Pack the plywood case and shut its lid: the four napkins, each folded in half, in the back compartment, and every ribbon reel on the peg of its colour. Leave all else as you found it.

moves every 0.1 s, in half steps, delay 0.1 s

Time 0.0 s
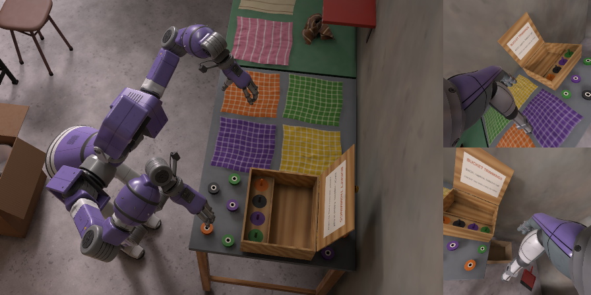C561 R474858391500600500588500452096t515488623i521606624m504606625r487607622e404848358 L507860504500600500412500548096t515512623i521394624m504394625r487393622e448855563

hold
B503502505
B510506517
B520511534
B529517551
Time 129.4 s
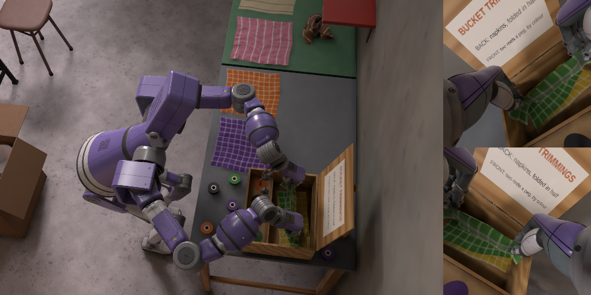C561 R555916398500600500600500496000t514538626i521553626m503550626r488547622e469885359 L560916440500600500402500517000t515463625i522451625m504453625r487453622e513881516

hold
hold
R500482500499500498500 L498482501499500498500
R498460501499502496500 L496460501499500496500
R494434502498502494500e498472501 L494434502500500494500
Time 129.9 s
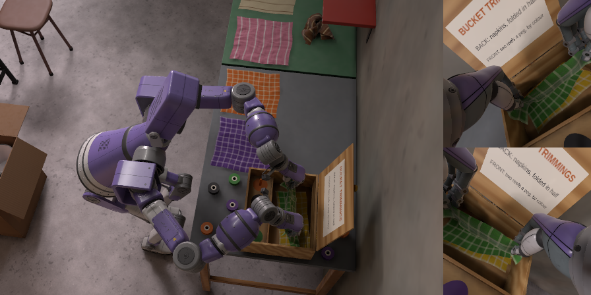C561 R555915397500600500600500495000t514538626i521553626m503550626r488547622e469885359 L560914440500600500402501517000t515463625i522451625m504453625r487453622e513881516

R492418500500500492500e496468499 L494420502500500494500
R492408500499500490500e496466501 L494408502500502492500e491448496
R492408500500502492500e500464506 L494410502498500492500e489446497
R492410502498502492500 L494410502497500490500
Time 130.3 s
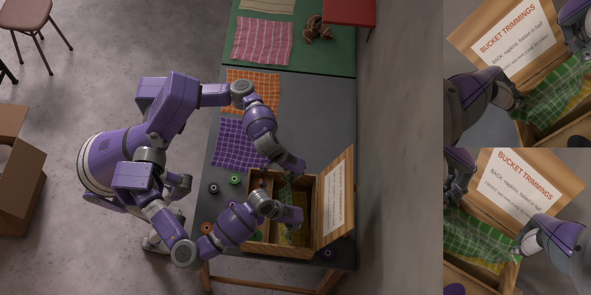C561 R554899398506600500600494495000t514538626i521553626m503550626r488547622e468879359 L559899440505600499402505518000t515463625i522451625m504453625r487453622e512872515

R492412502498500492500 L494412502500500492500
R492412502500500492500 L494412502500500492500
R492412502500502492500 L495414504498500492500
R495414518500502492500 L497416518497500490500
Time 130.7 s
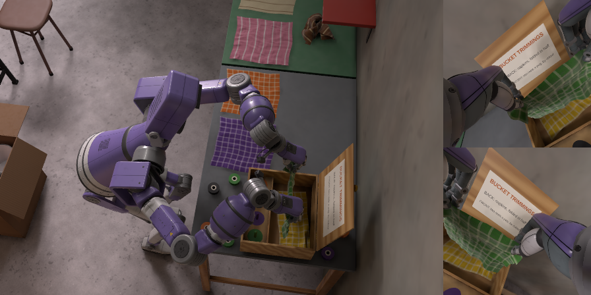C561 R553880398512599499599488494000t514538626i521553626m503550626r488547622e469872362 L558880440512599498402512518000t515463625i522451625m504453625r487453622e509862513

R498424536500502492500e513458525 L500424535499500490500
R505448561498500492500 L507448560e491476548
R512474578 L512474578499500496500
R514492587499500496500 L515490589
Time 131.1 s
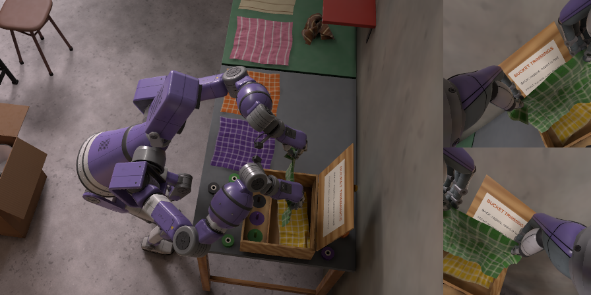C561 R552864405518598498598482493000t514538626i521553626m503550626r488547622e472863367 L558864447518598497403518518000t515463625i522451625m504453625r487453622e507856518

R515500589 L515498589499500498500
R515500589501500498500 L515500589
R515500589501500498500 L515500591499500498500
R515500589e530480554 L515502589499500498500e485514573
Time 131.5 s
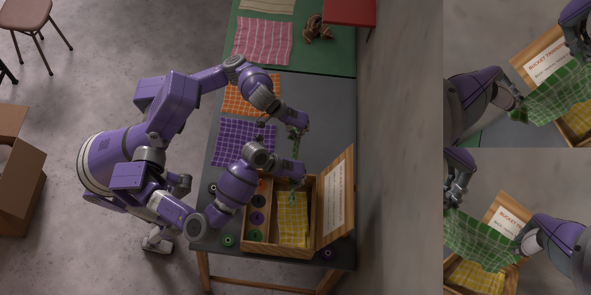C561 R555863424520598498598480493000t514538626i521553626m503550626r488547622e480860377 L561863466519598497404520517000t515463625i522452625m504453625r487453622e507859534

R514502587499500498500 L514502587
R513500590499500496500 L513498590501500498500
R514500587 L515500589
R515500589 L515500589499500498500
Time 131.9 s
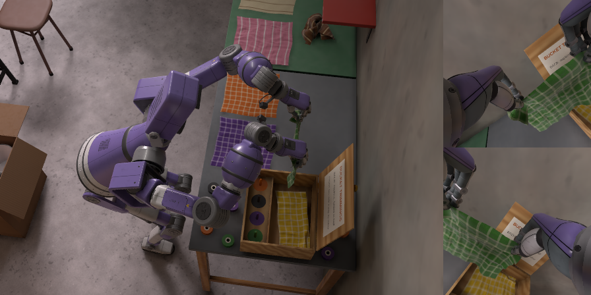C561 R558863442521598498597479493000t514538626i521553626m503550626r488547622e487857389 L564863485521598496404521517000t515463625i522452625m504453625r487453622e503862548

R515502589501500498500 L515500589499500498500
R516504587501500496500e518486570 L518502586499500498500e474516553
R524508585500500494500 L524508585499500496500e474516549
R538522568500500492500 L538522568498500492500
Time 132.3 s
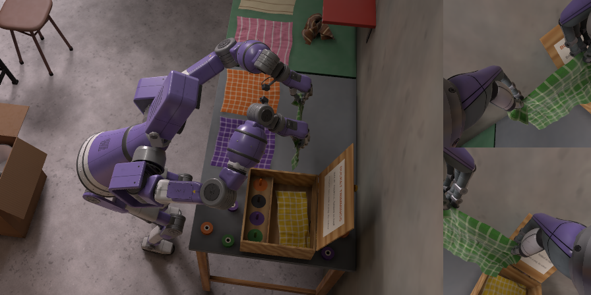C561 R562864461523597498597477493000t514538626i521553626m503550626r488547622e492854404 L567863503522597496404523517000t515463625i522452625m504453625r487453622e499866560

R553538547499498488500 L553538547499500490500
R564550519498500486500 L562550522499500488500
R568556504500500485500 L568556506498498486500
R567558495500500485500 L568560497498500484500
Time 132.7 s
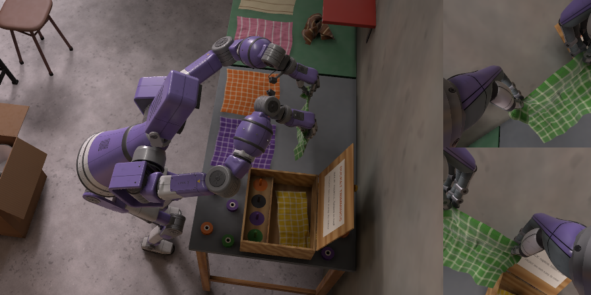C561 R572870472530595497595470493000t514538626i521553626m503550626r488547622e496858415 L577870514529596495406529517000t515464625i522452625m504453625r487453622e496873566

R569558493499500484500 L569560493498500484500
R569558493499500484500e513536509 L567558495496500485500e512530490
R569558493498500486500 L567558495496500487500
R560550493499498488500 L559550496498500486500
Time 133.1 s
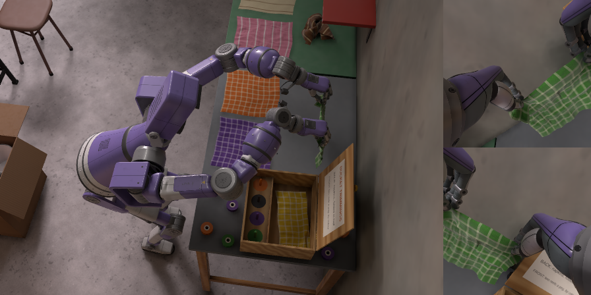C561 R587883471540592497591460493000t514538626i521553626m503550626r488547622e499866417 L592882513539592493409539516000t515464625i522452625m504453625r487453622e499880564

R552548494499498488500 L553546495499500488500
R545538496499500490500 L545538496499500490500
R536530496500500492500 L536530496498500492500
R528522496500500494500 L527522499498500492500
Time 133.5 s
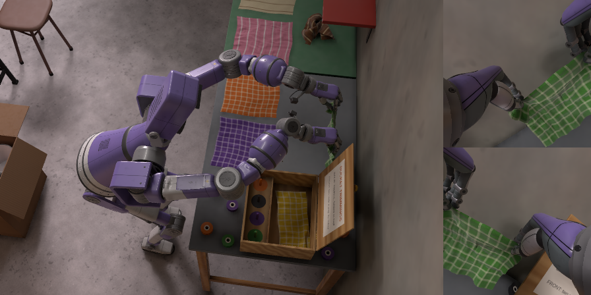C561 R599892470547588496588453494000t514538626i521553626m503550626r488547622e501873421 L604892512546589492413546516000t515464625i522452625m504453625r487453622e502886560

R520518496500500494500 L518516499
L510508499
R502502499
hold
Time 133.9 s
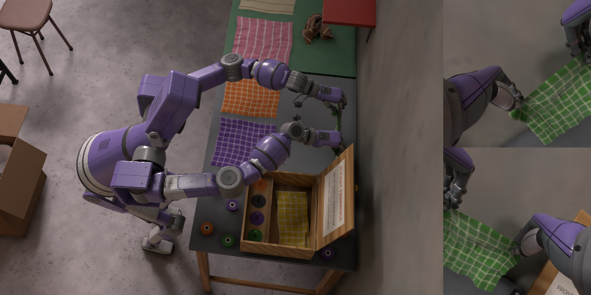C561 R603896470550586496586450494000t514538626i521553626m503550626r488547622e501876423 L608896512549587491415549516000t515464625i522452625m504453625r487453622e503888558

hold
hold
R500510500 L498510501499498498500
R498522501501500502500 L496524501
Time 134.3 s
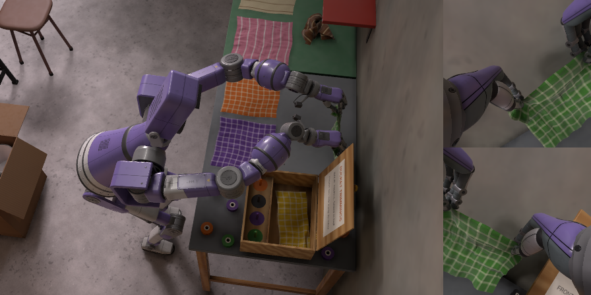C561 R603896470550586496586450494000t514538626i521553626m503550626r488547622e501876423 L608896512549587491415549516000t515464625i522452625m504453625r487453622e503888558

R490536503501500504500 L488536503499500502500
R482542503502500508500e502512485 L481540505500500506500
R474542503501500510500e501508483 L472544504501500510500e487508520
R468538505501500512500e502508485 L470542504503500512500
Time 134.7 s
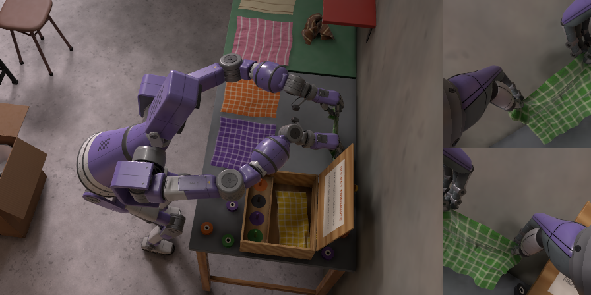C561 R601903470548588497588452494000t514538626i521553626m503550626r488547622e501879421 L606902513548587491414548515000t515464625i522452625m504453625r487453622e501892561

R466540505502500514500e499510482 L468540503504500513500
R466542503502500514500 L466540503502500514500
R466542503499500513500 L466540503502500514500
R466538503499500513500 L466538505501500512500
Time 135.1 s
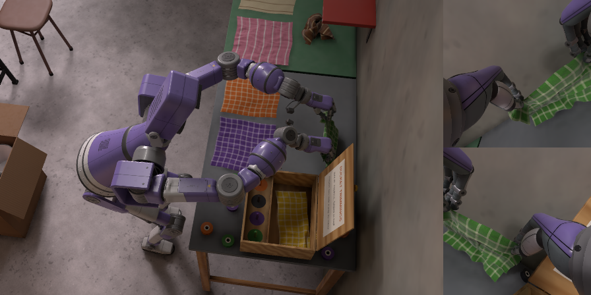C561 R594911471540592498592460493000t514538626i521553626m503550626r488547622e501881417 L599911513540591493410540516000t515464625i522452625m504453625r487453622e499893565

R466538505502500514500 L466540505502500514500
R466538505502500514500 L466540505502500514500
R466538503501500512500 L466538503503500512500
R464536504499500513500 L464538504503500512500
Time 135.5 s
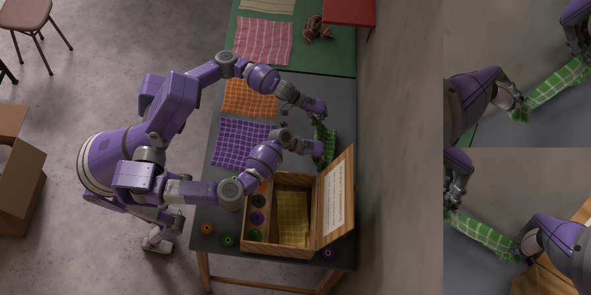C561 R586919472531595498595469493000t514538626i521553626m503550626r488547622e501884414 L591919515531595494406532516000t515464625i522452625m504453625r487453622e496895568

R460534505499500513500e500504492 L462534505501500512500
R458532508501500512500 L460532505501500512500
R460530505501500512500 L458532506501500512500
R460532505501500512500 L458532506503500512500
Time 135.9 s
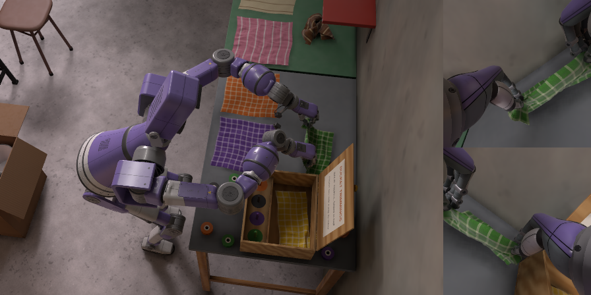C561 R578927473523597498597477493000t514538626i521553626m503550626r488547622e501886412 L583927515523597496404524516000t515463625i522451625m504453625r487453622e493896572

R458532506501500512500 L458530506503502512500
R458532506501500512500 L460530505501502512500e487494514
R460530505499500513500 L460530505501500512500e485496515
R460530505499500513500 L460530505501500512500
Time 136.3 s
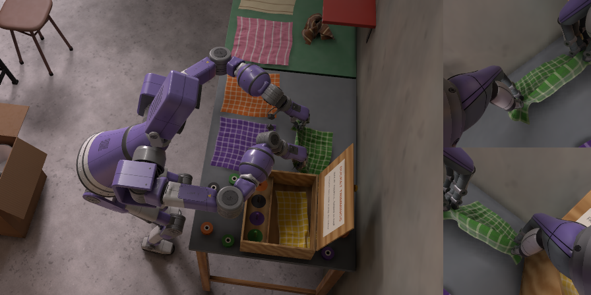C561 R569934475515599499599485493000t514538626i521553626m503550626r488547622e501889409 L574934517515599497403515517000t515463625i522451625m504453625r487453622e489897575

R464526506501500510500 L464528504501500510500
R470522504500500508500 L472524504503500510500
R478516502500500508500 L478518502502500508500
R484512502e499498498 L484512502
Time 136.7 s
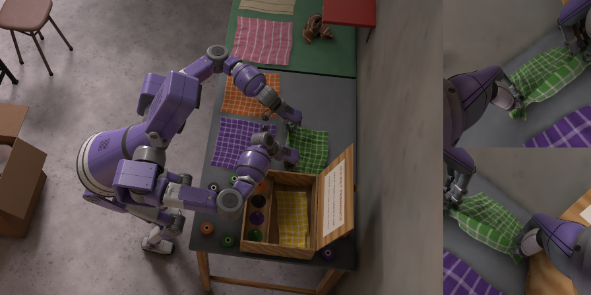C561 R561939476507600499599493493000t514538626i521553626m503550626r488547622e500892408 L566940517508600499402508517000t515463625i522451625m504453625r487453622e486898577

L492506502501500502500
R498502501 L498502501501500502500
hold
hold
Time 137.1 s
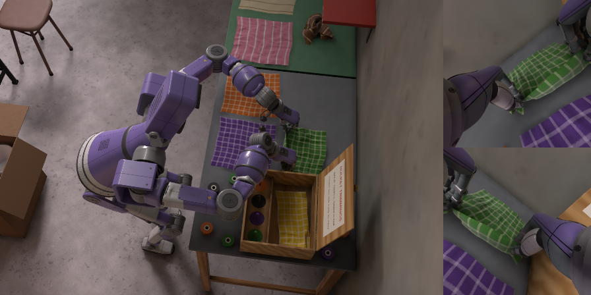C561 R558941476505600500600495493000t514539626i521553626m503550627r488547622e500892408 L564941518506600499402506517000t515463625i522451625m504453625r487453622e486898578

R496498499 L496498501
R492496500501500502500 L492496500
R488496501 L490494501
R484496501 L488494501501500502500
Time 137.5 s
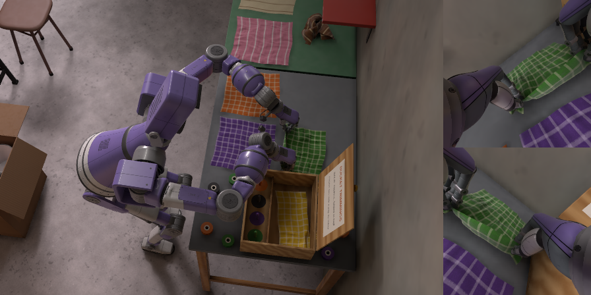C561 R558941476505600500600495493000t514539626i521553626m503550627r488547622e500892408 L563941518505600499402505517000t515463625i522451625m504453625r487453622e485898578

R482494501 L486494502
R482494501501500502500 L486494502501500502500
R482496501 L484496502501500502500
R480500502501500504500 L484498502499500504500
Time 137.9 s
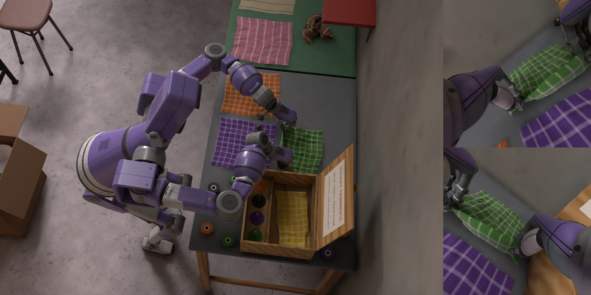C561 R554940476504600500600496493000t514539626i521553626m503550627r488547622e500891407 L560940518504600499402504517000t515463625i522451625m504453625r487453622e484897579

R480502504501500504500 L482502503499500504500
R482506503499500504500 L484504502501500504500
R486506502499500504500 L486506502501500504500
R490504501 L490504503501500504500
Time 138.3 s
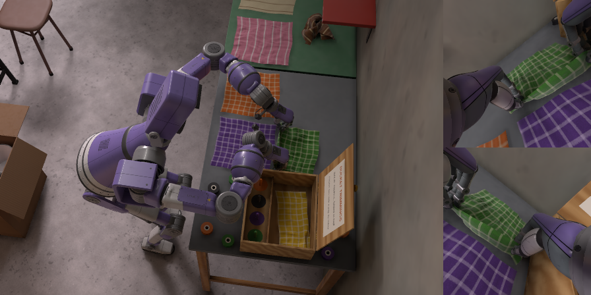C561 R550940477502600500600498493000t514539626i521553626m503550627r488547622e500892406 L556940518502600499401502517000t515463625i522451625m504453625r487453622e482897581

R496502501501500502500 L496502501
hold
hold
hold
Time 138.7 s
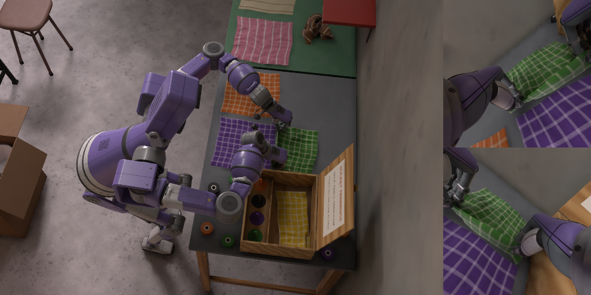C561 R549941477500600500600500493000t514539626i521553626m503550627r488547622e500892406 L555941519500600500401500517000t515463625i522451625m504453625r487453622e482897581

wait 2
Rt501511496i500495498m501498498r500503501 Lt501489496i499505498m500499499r500498500
Rt501497499i501507501m500511500r499512501 Lt500502499i500488502m500488501r500489501
Rt501481499i500520500m500527501r498531502 Lt500517499i500476501m500477501r499471502
Rt500475500i500522500m500527500r499531501 Lt500522499i500471500m500474501r500473501
Rt500478500m501519499r501520499 Li499478498m500483499r501483499
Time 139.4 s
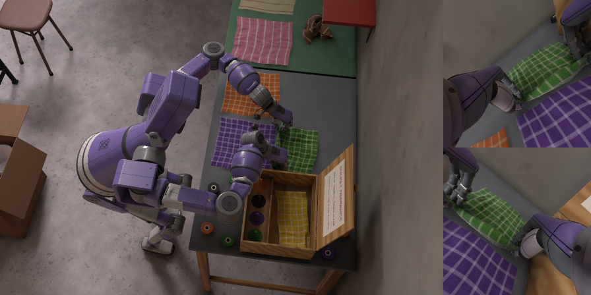C561 R549941477500600500600500493019t515531625i521564627m503566627r486566624e500892406 L555940519500600500401500517017t515470625i522438628m504438626r486435624e482897581

Ri500511499m501508498r502507498 Lt500511500i499488498m500488499r501492498
Lr501495498
Lm500495500r500496499
hold
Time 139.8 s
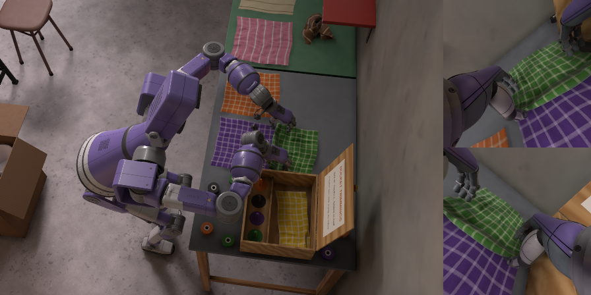C561 R549941477500600500600500493050t515514625i521578626m504579625r488579622e500892406 L555940519500600500401500517049t515486624i521421625m504422625r488421622e482897581

hold
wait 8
R499492498 L501494502
R499484498500504500500 L502486501
R499476498500506500500 L504476501
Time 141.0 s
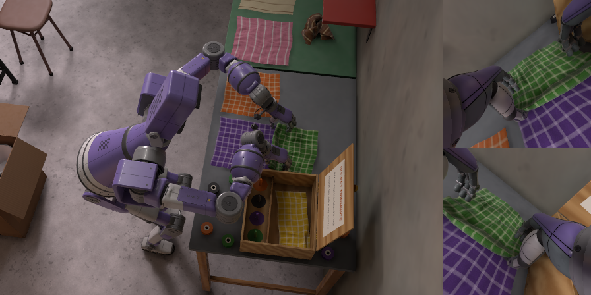C561 R549939477500600500600500492050t515514625i521579625m504579625r488580622e500892406 L555940519500600500401500517050t515486625i521421625m504420625r487420621e482897581

R499470498500508500500e502478506 L506470500
R507464496500510500500e503472510 L515464502
R517462495500512500500 L525462501
R530472496500508500500 L537472498
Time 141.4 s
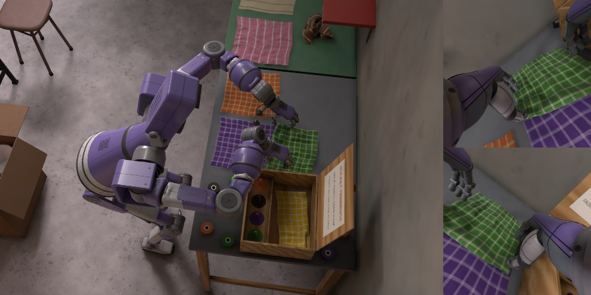C561 R549933476500600500599500486050t515514625i521579625m504579625r488580622e500888407 L558933519500600500401500517050t515486625i521421625m504420625r487420621e483895580

R542484494 L546486493
R548498493 L548496493
R550502494 L550500494e530494473
R550506494 L548506495
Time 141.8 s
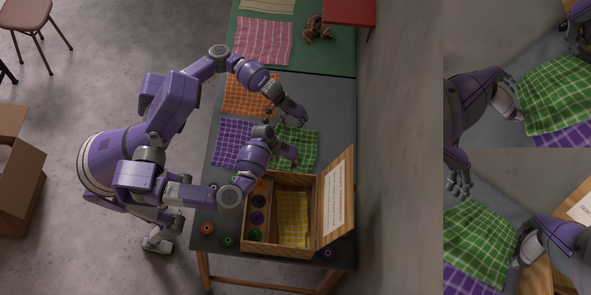C561 R558930475500600500599500483050t515514625i521579625m504579625r488580622e501886410 L567930518500600500401500517050t515486625i521421625m504420625r487420621e489894575

R544512494 L544512494
R530520496 L530520496
R516528498 L516528498
R506526500e501506502 L504526501
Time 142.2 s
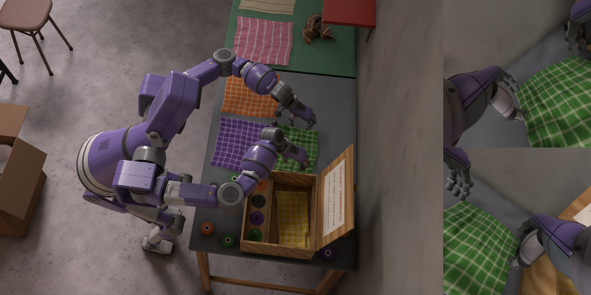C561 R566933474500600500599500483050t515514625i521579625m504579625r488580622e501888413 L575933517500600500401500517050t515486625i521421625m504420625r487420621e494894570

R500520500 L502520499
R500510500 L500510500
L500504500
hold
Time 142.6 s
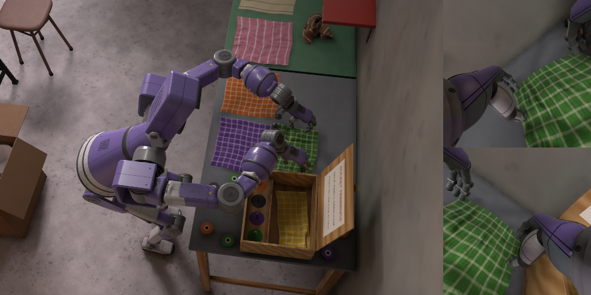C561 R567937474500600500599500483050t515514625i521579625m504579625r488580622e501889413 L576937517500600500401500517050t515486625i521421625m504420625r487420621e494896570

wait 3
R494502502500502500500 L496502499500502500500
R488504501 L488506501
R480510502499504498500 L482510503500504500500
R474512503499506498500 L478512502499504498500
